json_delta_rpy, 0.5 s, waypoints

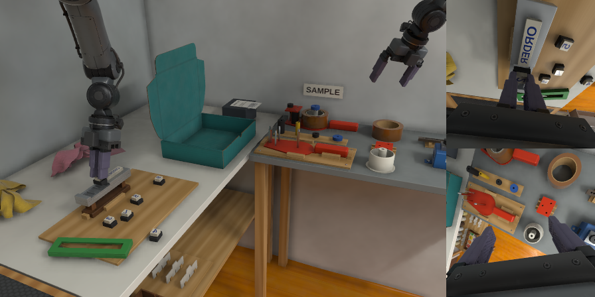R 593 -131 269, 26 31 -91, 36 -91 -21, 94. L 162 641 108, -32 7 -94, -21 -98 0, 17. Base. Camera -627 100 593, 88 22 -43, 22 -97 -4

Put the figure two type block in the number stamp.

{"right": {"position": {"x": 0.1, "y": 0.2, "z": 0.1}}, "left": {"position": {"x": 0.6, "y": -0.1, "z": -15.2}, "rotation": {"roll": 0.1, "pitch": -0.1, "yaw": -0.1}, "grip": 0.01}, "base": {"forward": -0.2, "left": 0.2, "turn_left": 0.0}}
